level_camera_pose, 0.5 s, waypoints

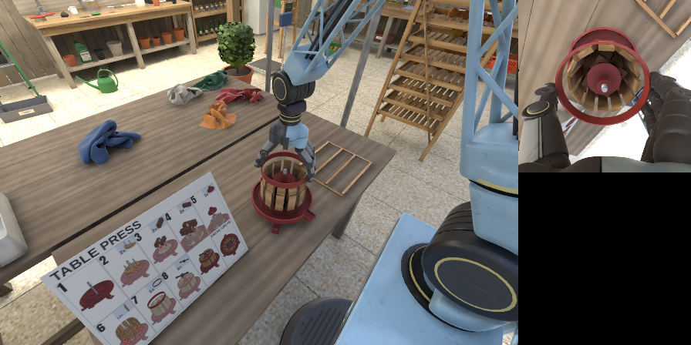R 97 534 583, 2 100 0, 97 -2 -23, 152, tips 0 -94 175, 30 81 178, 0 86 177, -30 81 178. Camera 744, 1 70 72, 100 -2 0
R524634396502600500597498477152t500500500i500500500m500500500r500500500

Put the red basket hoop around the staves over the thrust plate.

R525635395502600500597498477140t500517506i500492502m500489503r500492502
